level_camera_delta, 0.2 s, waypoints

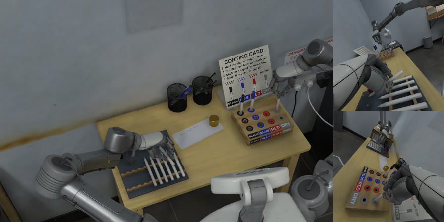R 403 1451 1267, -4 100 -4, -100 -4 -1, 2, tips 17 42 134, 26 59 136, 7 60 135, -11 47 60. L -48 1524 1027, 37 93 -5, -82 30 -49, 4, tips 17 -42 132, 25 -63 134, 6 -62 134, -11 -46 61. Base. Camera 1602, -3 77 63, 100 3 0

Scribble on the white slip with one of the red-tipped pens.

R500500500500500500498t500513495i498493497m500494497r500500500 L552485536487492494496t501478490i498512495m500512495r500501501 B500500500
